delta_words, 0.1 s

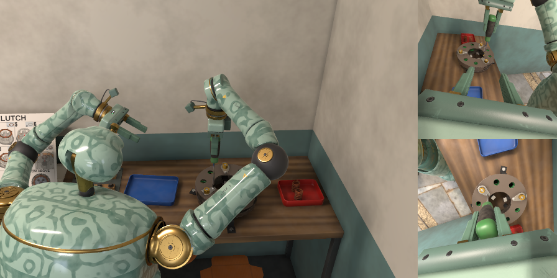R 31 721 1047, -3 100 0, 5 0 100, 29. L -216 706 1101, 88 42 -23, -26 0 -97, 52. Base. Camera 991, 1 55 84, 100 -2 0

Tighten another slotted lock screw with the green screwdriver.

R down 2 away 1 cw 1 close 29 L right 0 B500500500
